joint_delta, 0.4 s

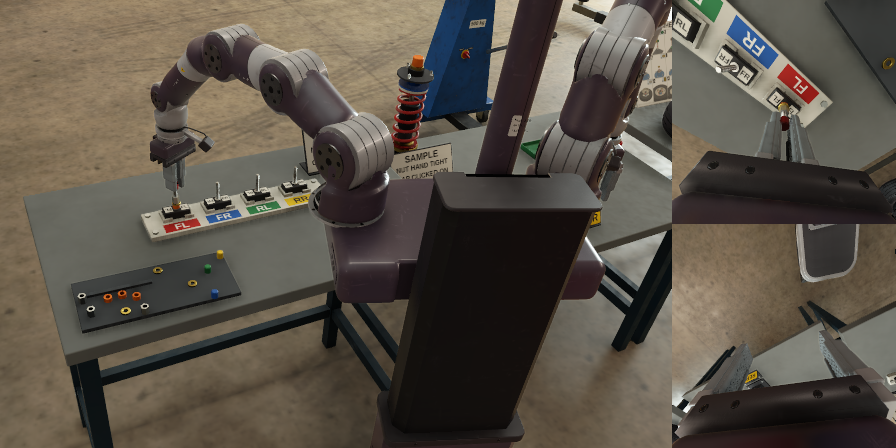R joints 40 17 21 127 0 14 -40, 270 -365 229, 0 0 -100, 0 100 0, 94. L joints 38 67 14 56 0 43 12, 470 513 108, 0 0 -100, -77 64 0, 13. Torso joints 889. Base. Camera -859 378 1013, 78 -15 -60, -12 -99 9

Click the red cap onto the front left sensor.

R500500500500499500501500 L500506498495503502498487 B500500500
